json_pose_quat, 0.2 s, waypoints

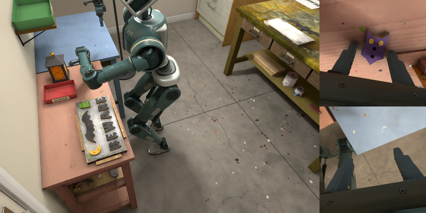R 285 -389 227, 0 0 -100, -1 -100 0, 70. L 416 -52 14, 0 0 -100, -20 -98 0, 54. Base. Camera 190 1178 1027, -14 -65 -74, -98 20 1
{"right": {"position": [0.285, -0.389, 0.227], "rotation": [0.001, -1.000, 0.003, 0.002], "gripper": 0.070}, "left": {"position": [0.416, -0.052, 0.014], "rotation": [0.002, 0.995, -0.099, 0.000], "gripper": 0.054}, "base": [0.000, 0.000, 0.000]}

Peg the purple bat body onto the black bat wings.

{"left": {"gripper": 0.014}}
